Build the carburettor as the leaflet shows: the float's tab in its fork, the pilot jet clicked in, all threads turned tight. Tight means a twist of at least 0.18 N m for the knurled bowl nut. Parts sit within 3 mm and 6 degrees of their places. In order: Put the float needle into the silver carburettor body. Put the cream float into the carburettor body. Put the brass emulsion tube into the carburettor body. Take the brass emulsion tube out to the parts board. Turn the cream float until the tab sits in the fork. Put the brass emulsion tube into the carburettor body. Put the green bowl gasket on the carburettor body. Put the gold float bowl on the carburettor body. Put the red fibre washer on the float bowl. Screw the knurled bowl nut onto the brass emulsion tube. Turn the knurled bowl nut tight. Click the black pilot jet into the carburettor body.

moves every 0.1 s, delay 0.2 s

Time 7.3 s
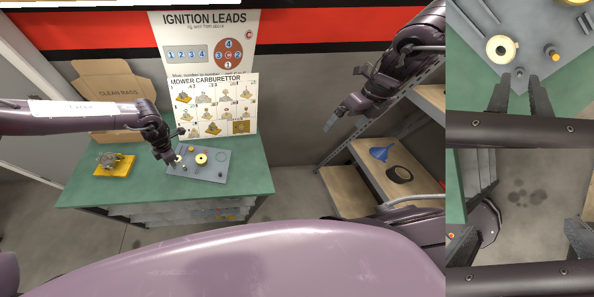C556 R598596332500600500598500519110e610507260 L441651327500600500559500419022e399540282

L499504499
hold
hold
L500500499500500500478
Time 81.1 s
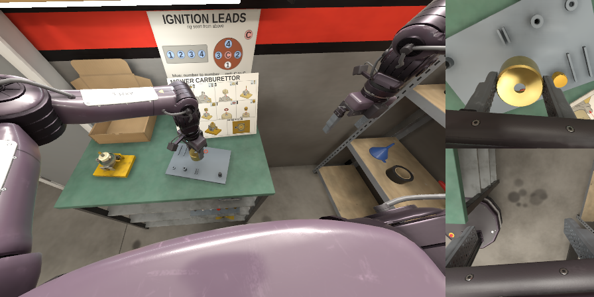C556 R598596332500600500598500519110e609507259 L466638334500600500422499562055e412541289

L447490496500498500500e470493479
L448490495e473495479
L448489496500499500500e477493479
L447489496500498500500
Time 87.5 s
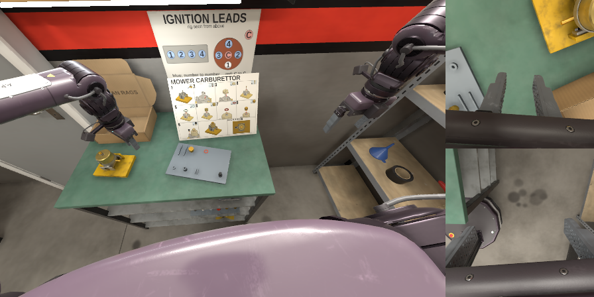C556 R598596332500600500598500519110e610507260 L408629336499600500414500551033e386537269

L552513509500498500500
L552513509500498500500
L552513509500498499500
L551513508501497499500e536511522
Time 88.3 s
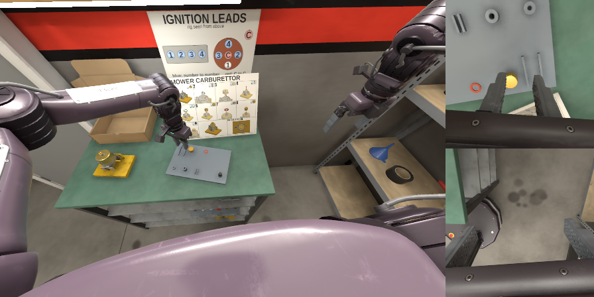C556 R598596332500600500598500519110e610507260 L454641345500600500410500543033e412545290

L532508504
L522505502501499499500
L514503501
L506501501
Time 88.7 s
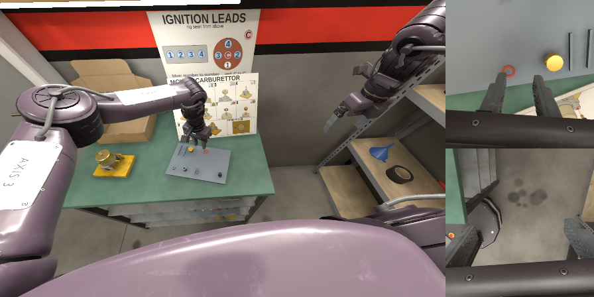C556 R598597332500600500598500519110e609507259 L472645349499600500409499541033e428550295

L501500499500500500500
hold
hold
hold
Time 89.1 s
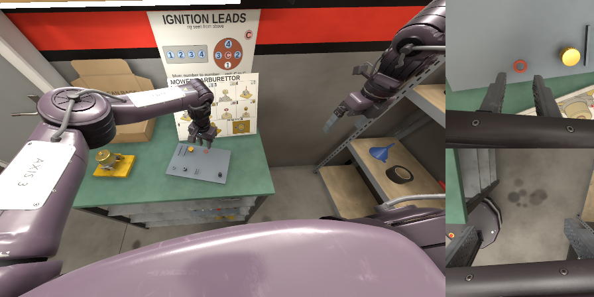C556 R598596332500600500598500519110e610507259 L476647350500600500409500540033e432551295

hold
hold
L498499498
hold
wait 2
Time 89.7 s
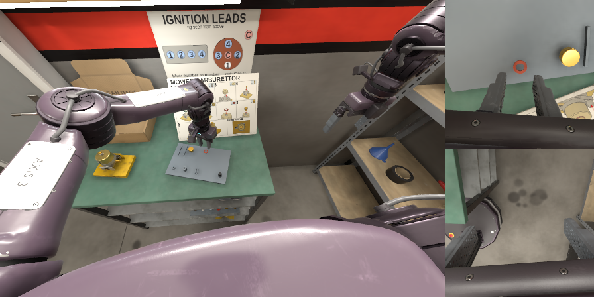C556 R598596332500600500598500519110e610507259 L476646349500600500409500540033e432551295

L499507499
L499515499
L499521498
L499521499
L499517499
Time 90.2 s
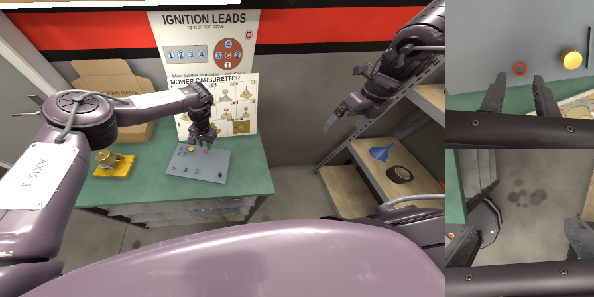C556 R598596332500600500598500519110e610507260 L476650349500600500409500540033e432553295

L499511498
L499505498
hold
hold
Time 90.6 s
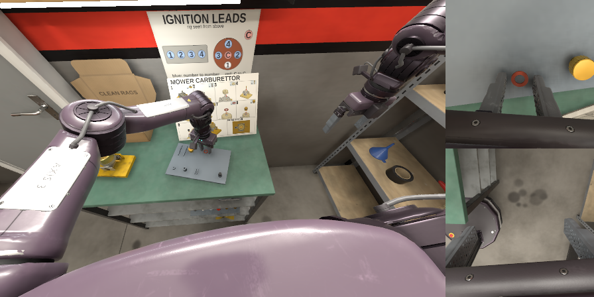C556 R598596332500600500598500519110e610507259 L476658349500600500409500540033e434558295

L499499498500500500467
hold
hold
hold
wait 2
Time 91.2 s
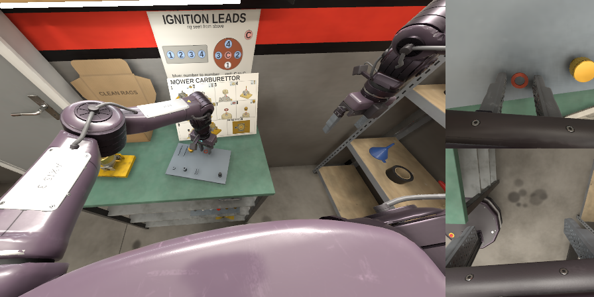C556 R598596332500600500598500519110e610507259 L476658349500600500409500540032e434558295

hold
hold
L500489499
L499477499e500484501
L494466497e492477500
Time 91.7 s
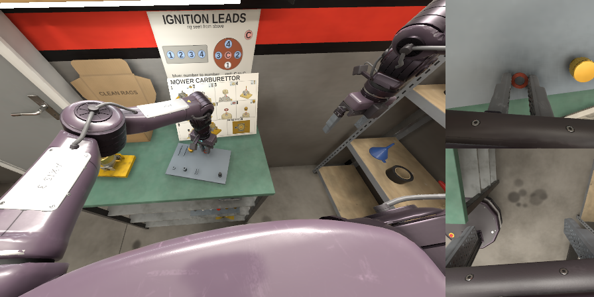C556 R598596332500600500598500519110e610507259 L476658349500600500409500540021e434558295

L485461495
L469469493500499500500
L454480490499498500500
L447487489499498499500
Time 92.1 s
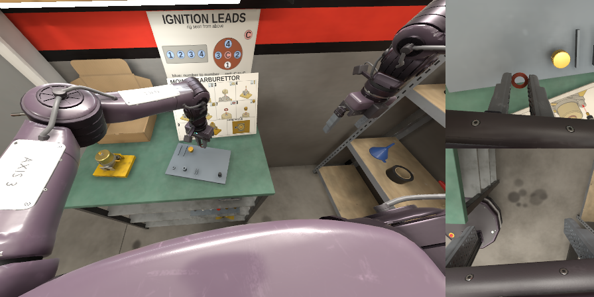C556 R598596332500600500598500519110e609507259 L471643349500600501409499540021e428549295

L445490489
L446490488500499500500e464489482
L446490488500498501500
L447490488
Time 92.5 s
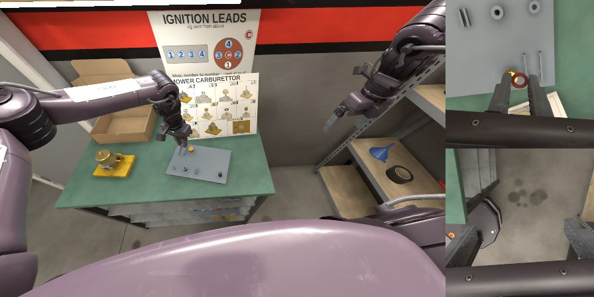C556 R598596332500600500598500519110e610507259 L449637344501600500408501538021e410544288

L446490488500499500500
L445490489500498500500
L445490488
L446490488500499500500e480493478
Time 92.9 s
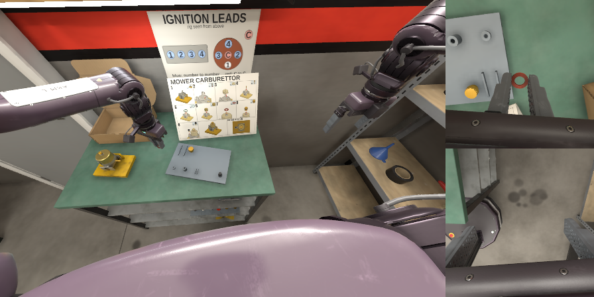C556 R598596332500600500598500519110e610507260 L426633340500600500407500536021e394541278

L446490488500498500500
L446490489
L447491489500499500500
L450493489
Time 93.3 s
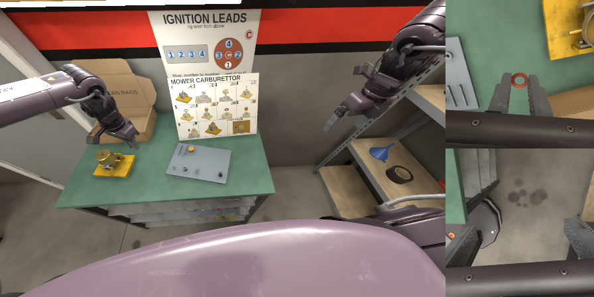C556 R598596332500600500598500519110e610507260 L399628334501600500406500534021e382538265

L454496490500499501500e494499491
L460498492e497497494
L467499493
L476500494
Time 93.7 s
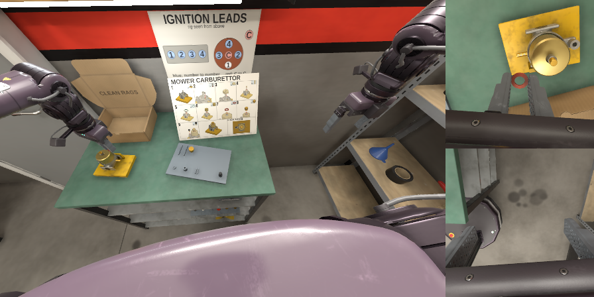C556 R598596332500600500598500519110e610507260 L381627331500600500405500533021e379538260

L484501495
L492500497
hold
L500499499
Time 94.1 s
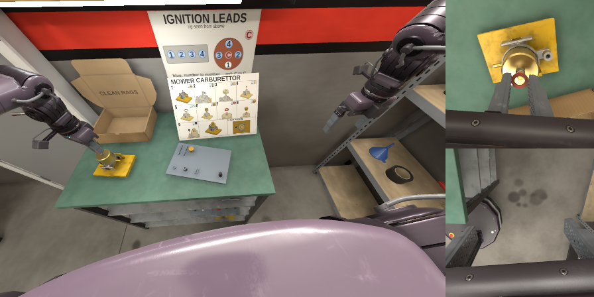C556 R598596332500600500598500519110e610507260 L372627329500600500405500533021e378538257

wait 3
L501500499
L502500499
hold
hold
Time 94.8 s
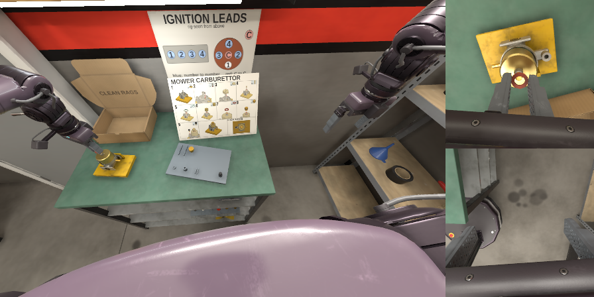C556 R598596332500600500598500519110e610507260 L371627329500600500405500532021e378538257

hold
L500501498
L500504498
L500507498
L500508499
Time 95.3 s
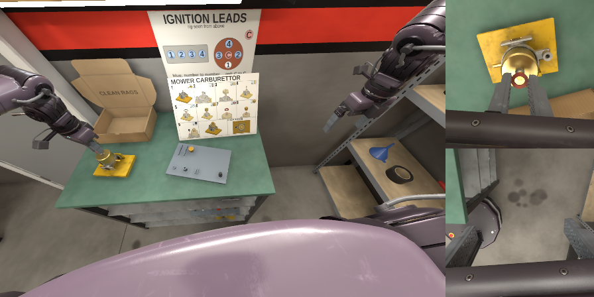C556 R598596332500600500598500519110e610507260 L372627329500600500405500533021e378538257

L500506499
L500504499
L500503499
L500503498
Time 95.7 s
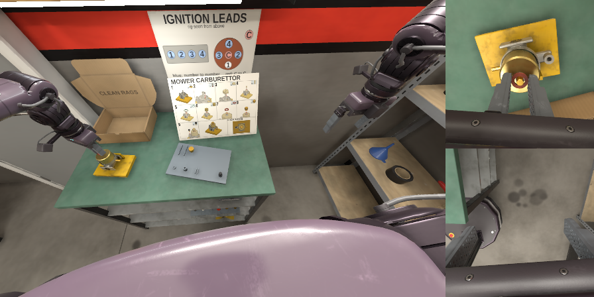C556 R598596332500600500598500519110e610507260 L372631329500600500405500532021e378540258

L500504498
L500505499
hold
hold
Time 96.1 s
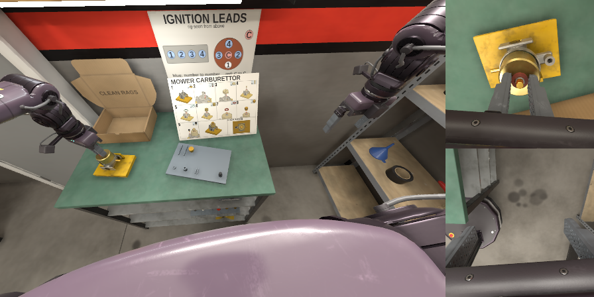C556 R598596332500600500598500519110e610507260 L372632329500600500405500532021e377540258

hold
L500499498500499500510
L500499498500499500509
hold
hold
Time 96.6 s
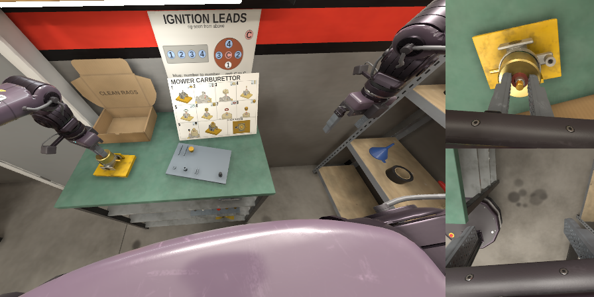C556 R598596332500600500598500519110e610507260 L372633329500600500405500532021e378541258

hold
hold
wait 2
L500490499
L502481499500500500508
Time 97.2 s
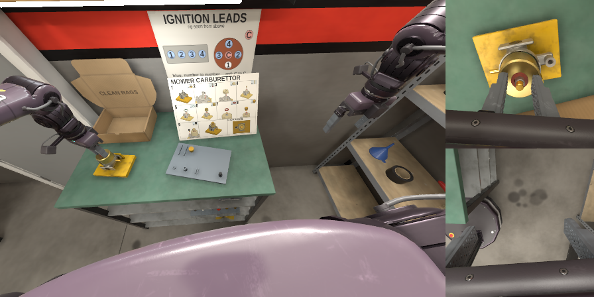C556 R598596332500600500598500519110e610507260 L372633329500600500405500532030e378541258

L514477502
L528479505500498500500
L540488508500497500500
L546498510500496500500e512497518
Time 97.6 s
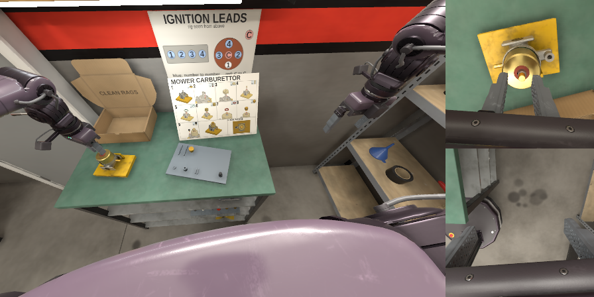C556 R598596332500600500598500519110e611507260 L374627329500600500405500532035e378538258

L548507511500496500500e514498520
L548511511500496499500
L548514510500496499500
L547514510500496500500
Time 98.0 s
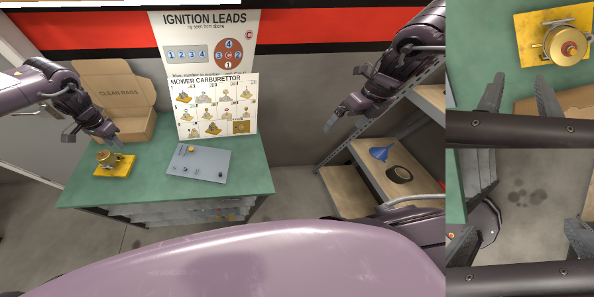C556 R598596332500600500598500519110e610507260 L393625334500600500404499526038e382537263

L547514510500496500500
L547515510500496500500
L546515510501496499500e525509524
L546514510501496499500e527509523
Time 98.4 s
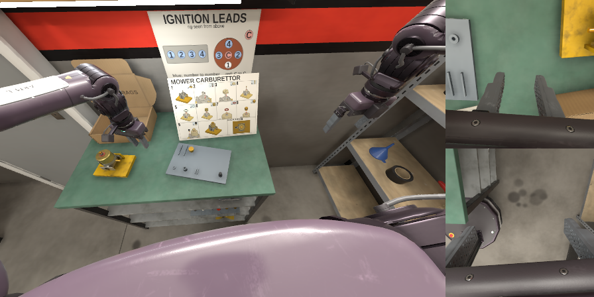C556 R598596332500600500598500519110e610507260 L414632339500600500402500520038e389540273

L546514510500496500500e530510523
L546515510500496500500e534511523
L544514510501496500500
L540513508501496500500
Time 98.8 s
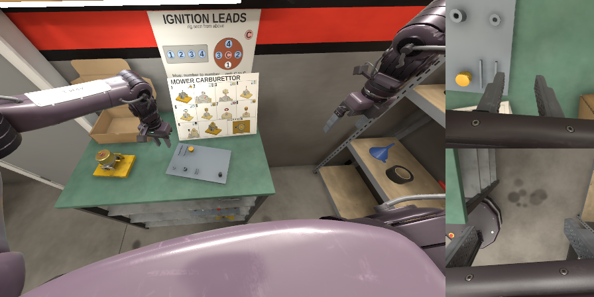C556 R598596332500600500598500519110e610507260 L434638344500600500401500514038e400544283

L533510507500497499500
L526508505500498499500
L519505503
L512503501501499500500
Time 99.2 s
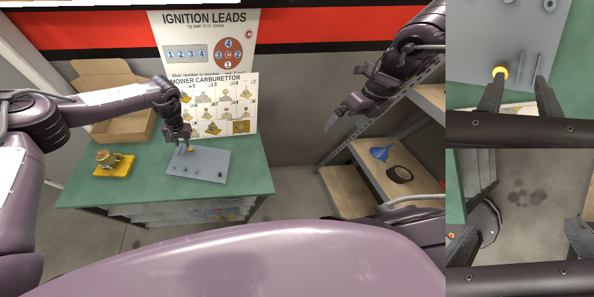C556 R598596332500600500598500519110e610507259 L452644349500600500400500508038e413549290

L505501500
hold
hold
hold
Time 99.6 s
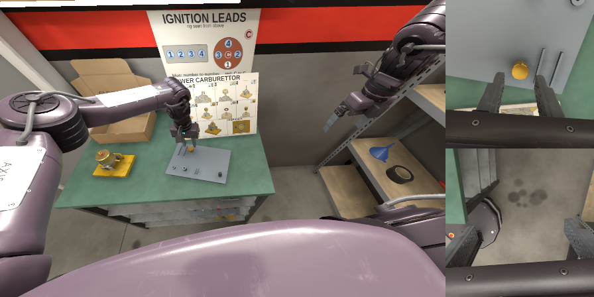C556 R598596332500600500598500519110e610507259 L458646350500600500400500506038e418551292

hold
hold
L498499498
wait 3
L500506499
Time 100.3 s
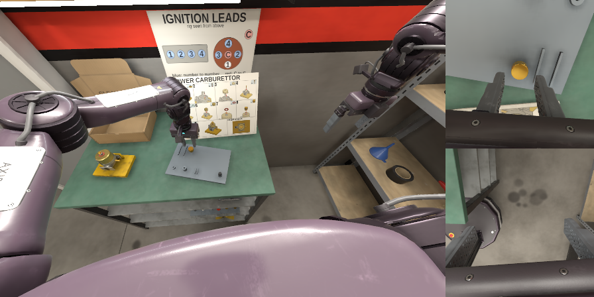C556 R598596332500600500598500519110e610507259 L458646350500600500400500507038e418551292

L500513499
L499515498
L498513499
L499511498
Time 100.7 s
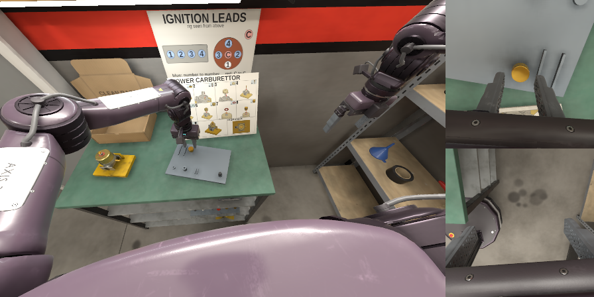C556 R598596332500600500598500519110e610507259 L458649350500600500400500507038e419553293

L499508498500500500500
L499504499
hold
L500500498
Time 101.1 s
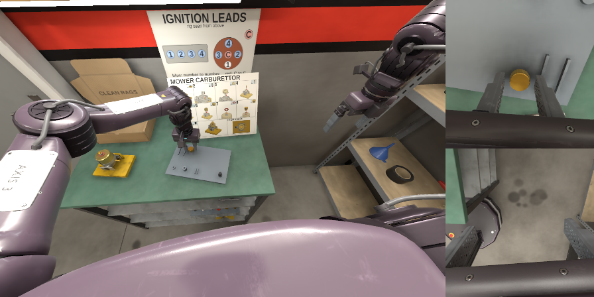C556 R598596332500600500598500519110e610507259 L458654350500600500400500506038e420556293

L500500498500500500463
L499499498
hold
hold
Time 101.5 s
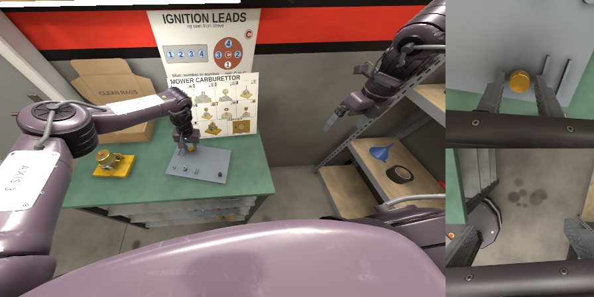C556 R598596332500600500598500519110e610507259 L458655350500600500400500506038e420556293

hold
hold
hold
hold
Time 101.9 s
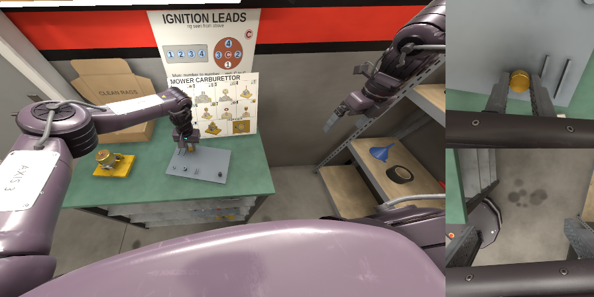C556 R598596332500600500598500519110e610507259 L458655350500600500400500506025e420556293

L500489499
L499478498e499487499
L494466497500498500500e494480498
L486461496500495500500e487473495
L471468492500490500500e479477491
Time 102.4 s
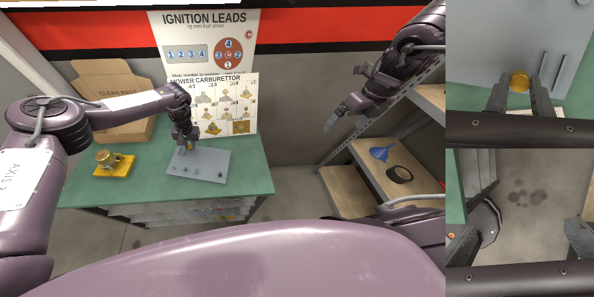C556 R598596332500600500598500519110e610507259 L458649350500600500400500506025e419553292

L458479488500485500500e470485486
L451485487500482499500e465492482
L449488486499482499500e469496482
L450488487499482500500e471495480
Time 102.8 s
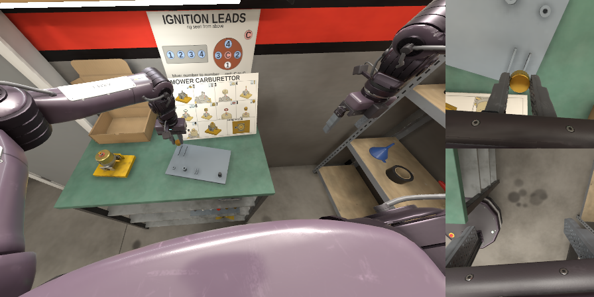C556 R598596332500600500598500519110e610507260 L444636347500600500401500488025e408544288

L451489487500482500500e474495480
L450488487500482500500e477489479
L449488486500482500500e479491479
L449488487500482501500e480496479
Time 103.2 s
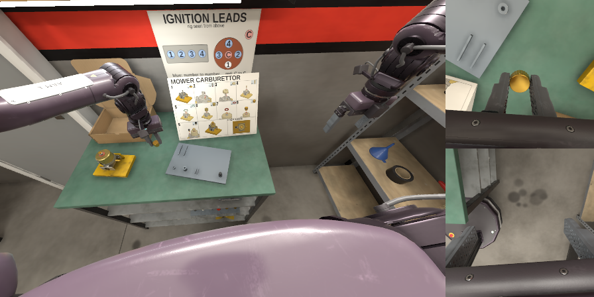C556 R598596332500600500598500519110e610507259 L422631341501600500408501462025e394541278

L450489486500482500500e483498481
L450489487500482500500
L450490487500483500500
L453492487500486500500
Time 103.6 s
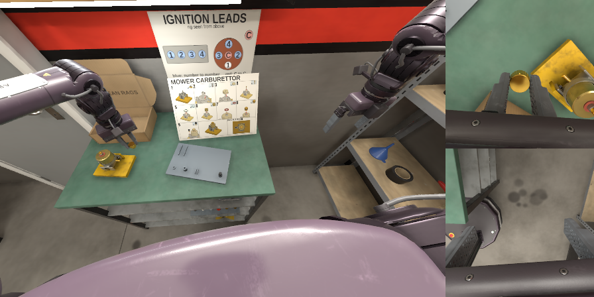C556 R598596332500600500598500519110e610507260 L400627336501600500422500438025e384538267

L456495488500489501500
L462497490500493501500
L469499492500496500500
L477500493e500498500
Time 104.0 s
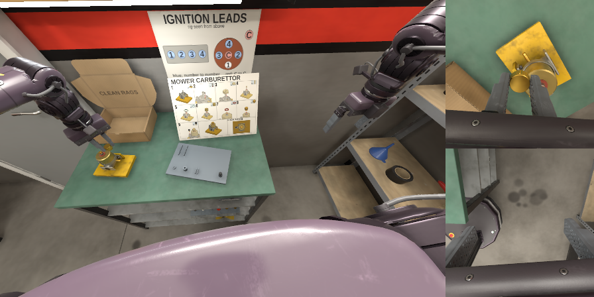C556 R598596332500600500598500519110e610507260 L380624331500600500436500423025e379539259

L485501495
L493499497
hold
hold
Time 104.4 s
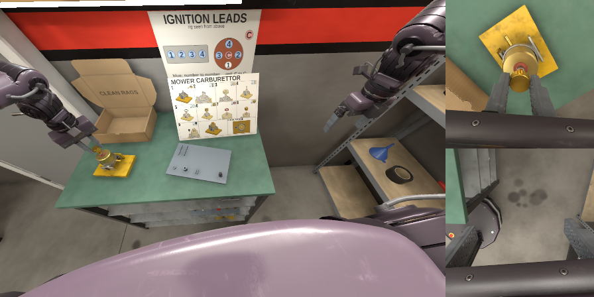C556 R598596332500600500598500519110e610507260 L371624329501600500437500422025e377539257

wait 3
L501500499
hold
L501499499
hold
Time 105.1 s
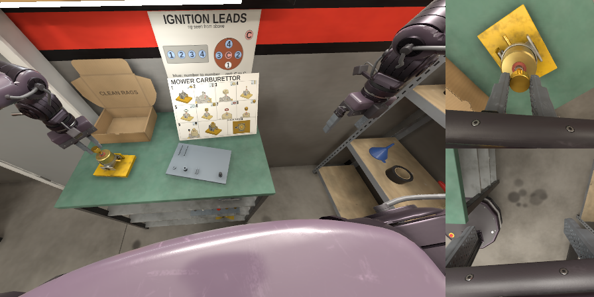C556 R598596332500600500598500519110e610507260 L371625329500600500437500422025e377539257

hold
L500501499
L500504499
L501508499
L501510498
